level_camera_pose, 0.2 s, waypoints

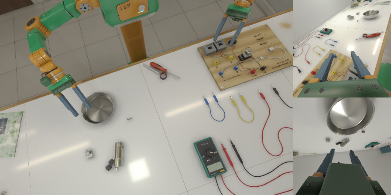R -305 600 173, 44 62 -65, 89 -20 41, 50. L 274 609 465, -42 50 -76, -82 15 56, 58. Camera 724, -8 94 34, 100 9 0
R424650293544562435589480541050 L568652366458550424418515556058

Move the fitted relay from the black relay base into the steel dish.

R422653287536563431593484534050 L572653367465552422413513548051
